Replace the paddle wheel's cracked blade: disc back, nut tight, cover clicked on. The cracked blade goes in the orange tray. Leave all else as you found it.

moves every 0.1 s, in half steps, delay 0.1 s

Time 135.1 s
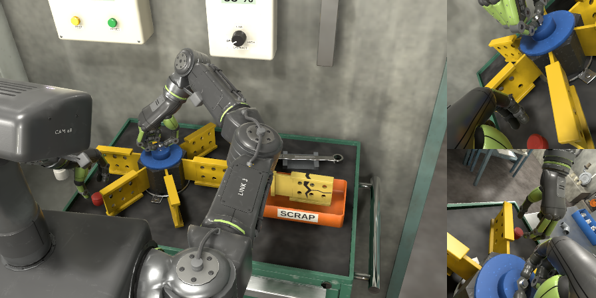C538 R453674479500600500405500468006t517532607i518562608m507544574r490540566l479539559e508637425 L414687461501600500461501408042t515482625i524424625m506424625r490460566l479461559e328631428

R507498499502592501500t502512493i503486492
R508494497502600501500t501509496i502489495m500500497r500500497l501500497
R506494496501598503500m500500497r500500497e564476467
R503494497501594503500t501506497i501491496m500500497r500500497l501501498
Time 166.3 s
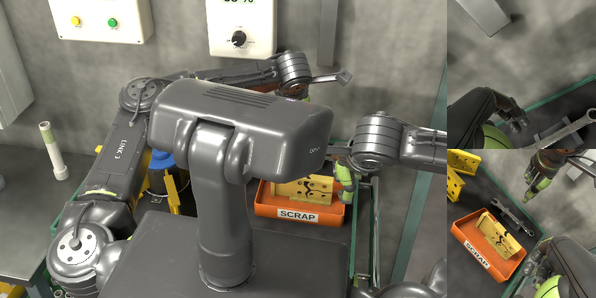C538 R548656417500600500501500600014t517526607i518568608m506543574r490541566l479539559e620614366 L537666487503600500492500400027t515474624i524432625m506432625r490460566l478461560e459619440

L511554520
L506554511502502496500
L501552507501502494500
L498542506e497522501
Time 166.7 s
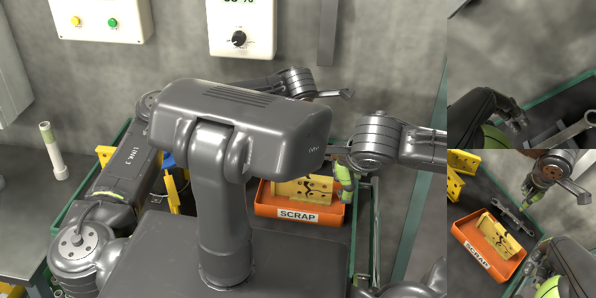C538 R548656417500600500501500600014t517526607i518568608m506543574r490541566l479539559e620614366 L540679492502600499490500400027t515474624i524432625m506432625r490460566l478461560e464627440

L498530504500500496500e502514501
L500514500
hold
hold
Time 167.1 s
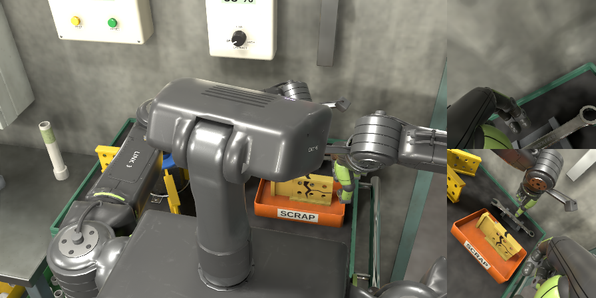C538 R548655417500600500501500600014t517526607i518568608m506543574r490541566l479539559e620614366 L541686493505600499490500400027t515474624i524432625m506432625r490460566l478461560e463631441

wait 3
L496496498
L494496498
hold
L496498498
